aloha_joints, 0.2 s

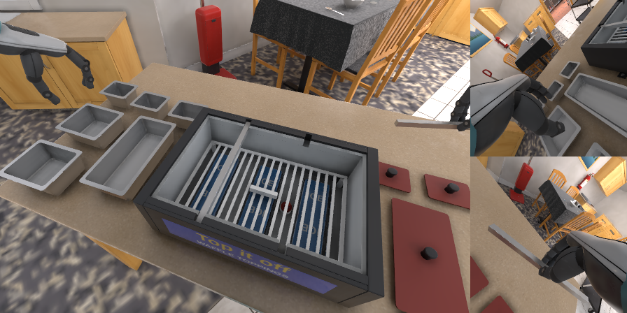R joints 115 78 -104 89 79 -54 23, 567 -508 121, 1 0 -100, 99 -14 1, 7, tips 15 35 124, 20 56 126, 5 58 125. L joints 70 44 -18 84 68 -96 -18, 596 350 185, 0 0 -100, -82 58 0, 57, tips 15 -11 124, 21 -83 126, 4 -83 126. Torso joints 221. Base. Head 0 50. Camera 181 0 458, 64 0 -77, 0 -100 0
[1.217, 0.769, -0.313, 1.467, 1.186, -1.671, -0.313, 0.60, 0.015, -0.011, 0.124, 0.021, -0.083, 0.126, 0.004, -0.083, 0.126, 2.004, 1.366, -1.816, 1.552, 1.377, -0.936, 0.399, 0.07, 0.015, 0.035, 0.124, 0.020, 0.056, 0.126, 0.005, 0.058, 0.125, 0.221, 0.000, 0.000, 0.000, 0.002, 0.874]

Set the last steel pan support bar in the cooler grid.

[1.217, 0.769, -0.313, 1.468, 1.186, -1.671, -0.312, 0.60, 0.015, -0.011, 0.124, 0.021, -0.082, 0.126, 0.004, -0.083, 0.126, 2.033, 1.388, -1.779, 1.632, 1.416, -0.994, 0.337, 0.00, 0.017, 0.054, 0.118, 0.020, 0.042, 0.121, 0.005, 0.053, 0.123, 0.221, 0.000, 0.000, 0.000, 0.004, 0.873]
